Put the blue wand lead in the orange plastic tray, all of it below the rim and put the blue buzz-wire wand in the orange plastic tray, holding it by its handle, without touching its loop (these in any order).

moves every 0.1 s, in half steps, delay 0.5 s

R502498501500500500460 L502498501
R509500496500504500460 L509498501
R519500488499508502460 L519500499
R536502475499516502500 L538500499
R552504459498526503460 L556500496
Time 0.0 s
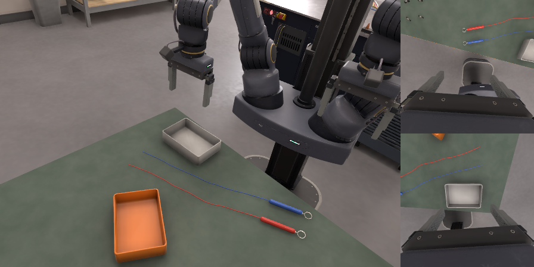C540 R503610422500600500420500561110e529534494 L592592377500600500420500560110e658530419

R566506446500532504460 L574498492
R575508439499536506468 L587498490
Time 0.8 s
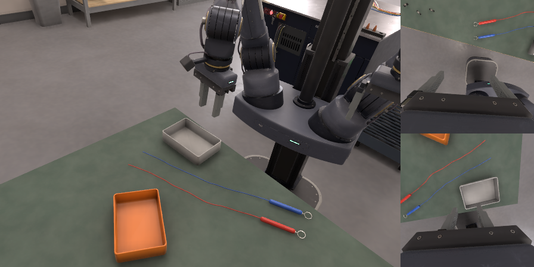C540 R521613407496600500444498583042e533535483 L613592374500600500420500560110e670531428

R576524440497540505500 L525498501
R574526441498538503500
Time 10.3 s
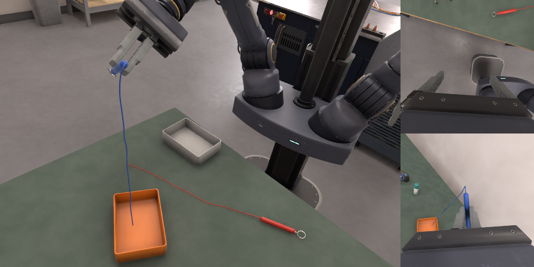C540 R474554352459542419423436506010e523544473 L632592372500600500420500560110e677532436

hold
hold
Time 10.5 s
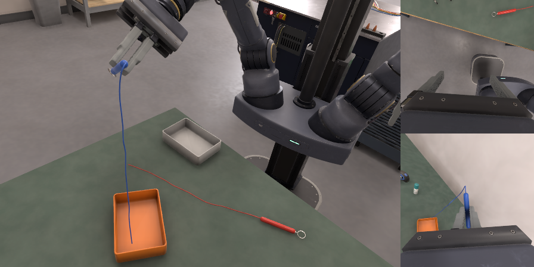C540 R474554352459542419423436506010e523544473 L632592372500600500420500560110e677532436

hold
hold
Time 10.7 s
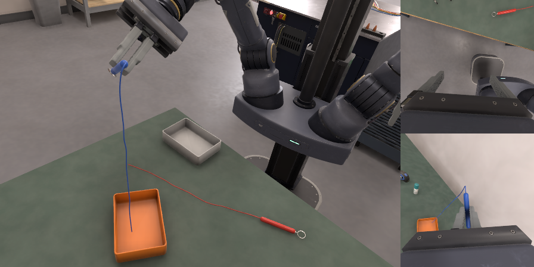C540 R474554352459542419423436506010e523544473 L632592372500600500420500560110e677532436

hold
hold
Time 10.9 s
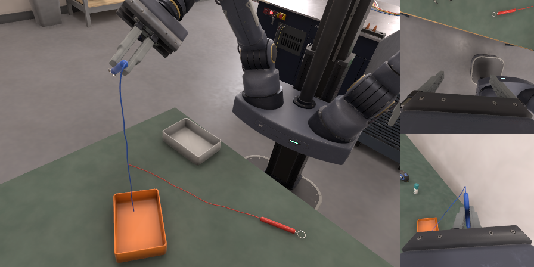C540 R474554352459542419423436506010e523544473 L632592372500600500420500560110e677532436

hold
hold
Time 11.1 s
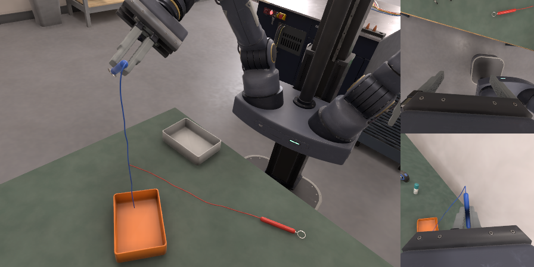C540 R474554352459542419423436506010e523544473 L632592372500600500420500560110e677532436

hold
hold
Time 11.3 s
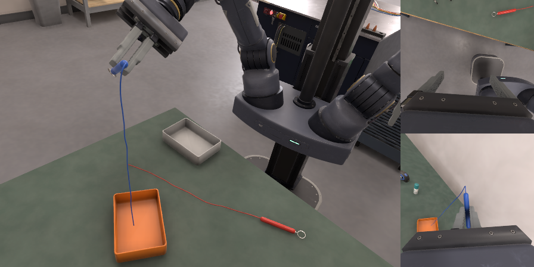C540 R474554352459542419423436506010e523544473 L632592372500600500420500560110e677532436

hold
hold
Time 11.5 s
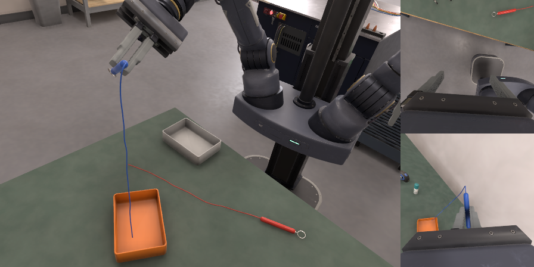C540 R474554352459542419423436506010e523544473 L632592372500600500420500560110e677532436

hold
hold
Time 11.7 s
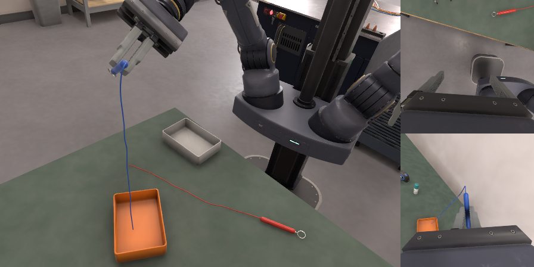C540 R474554352459542419423436506010e523544473 L632592372500600500420500560110e677532436

hold
hold
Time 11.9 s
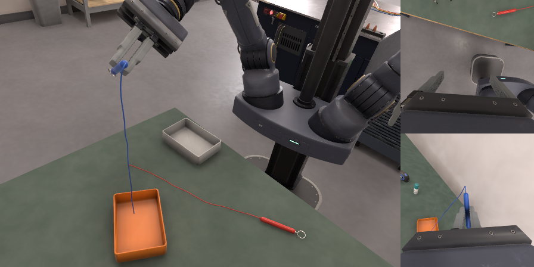C540 R474554352459542419423436506010e523544473 L632592372500600500420500560110e677532436

hold
hold
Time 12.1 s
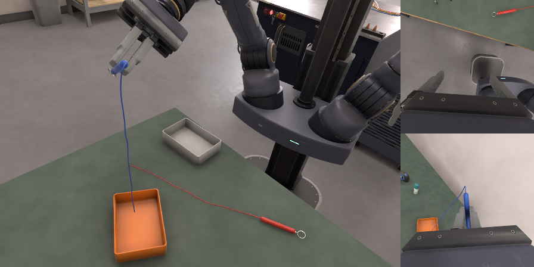C540 R474554352459542419423436506010e523544473 L632592372500600500420500560110e677532436

hold
hold
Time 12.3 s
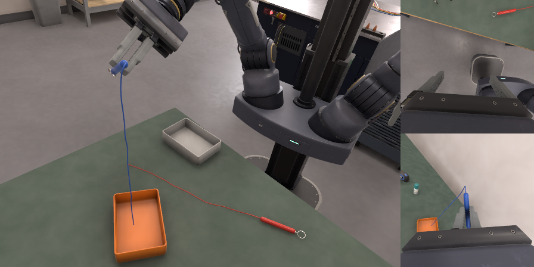C540 R474554352459542419423436506010e523544473 L632592372500600500420500560110e677532436

hold
hold
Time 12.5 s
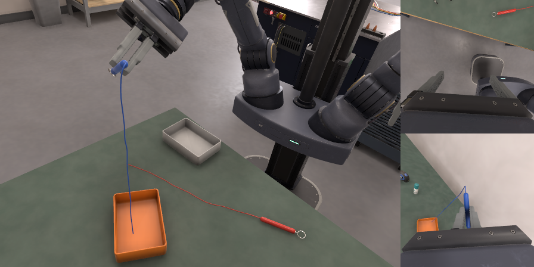C540 R474554352459542419423436506010e523544473 L632592372500600500420500560110e677532436

hold
hold
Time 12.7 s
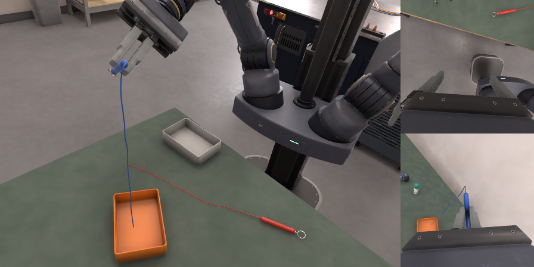C540 R474554352459542419423436506010e523544473 L632592372500600500420500560110e677532436

hold
hold
